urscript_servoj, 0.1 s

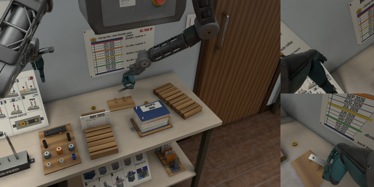R joints 10 35 -71 89 7 -33 64, 288 -79 76, -27 21 -94, 94 27 -21, 5, tips 18 32 107, 19 59 107, 6 45 62, -10 43 55. L joints -54 35 13 134 18 -45 22, 283 348 295, 0 0 -100, -100 0 0, 96, tips 15 12 123, 21 -106 124, 4 -106 125, -13 -107 122. Torso joints 681. Base. Camera -777 295 915, 73 -31 -61, -39 -92 0
servoj([0.1695, 0.6135, -1.2452, 1.5470, 0.1230, -0.5787, 1.1119]) # right
rq_move(242) # right
set_thumb([0.018, 0.032, 0.107]) # right
set_index([0.019, 0.059, 0.107]) # right
set_middle([0.006, 0.045, 0.062]) # right
set_ring([-0.010, 0.043, 0.055]) # right
servoj([-0.9389, 0.6031, 0.2301, 2.3439, 0.3169, -0.7864, 0.3785]) # left
rq_move(0) # left
set_thumb([0.015, 0.012, 0.123]) # left
set_index([0.021, -0.106, 0.124]) # left
set_middle([0.004, -0.106, 0.125]) # left
set_ring([-0.013, -0.107, 0.122]) # left
set_torso([0.681])
set_base([0.000, 0.000, 0.0000])

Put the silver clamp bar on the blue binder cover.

servoj([0.3783, 0.7234, -1.4102, 1.6698, 0.5502, -0.6088, 0.9075]) # right
rq_move(255) # right
set_thumb([0.018, 0.035, 0.105]) # right
set_index([0.019, 0.056, 0.106]) # right
set_ring([-0.010, 0.044, 0.055]) # right
servoj([-0.9403, 0.6036, 0.2320, 2.3458, 0.3173, -0.7881, 0.3787]) # left
